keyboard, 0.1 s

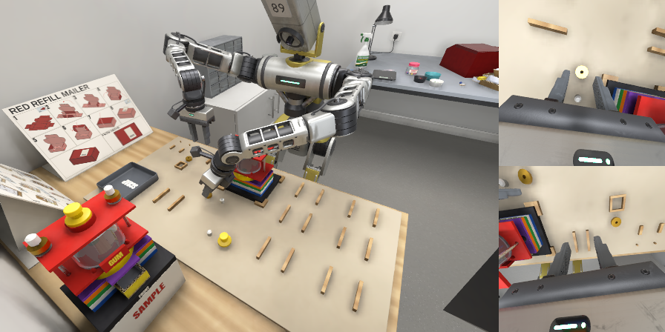R -185 438 712, 0 100 0, -90 0 43, 42. L -140 521 545, -39 89 25, 52 -1 85, 42. Base. Camera 1398, -2 62 78, 100 3 0

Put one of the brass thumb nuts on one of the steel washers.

R> a16 f19 w10 e1 L> a4 f1 w2
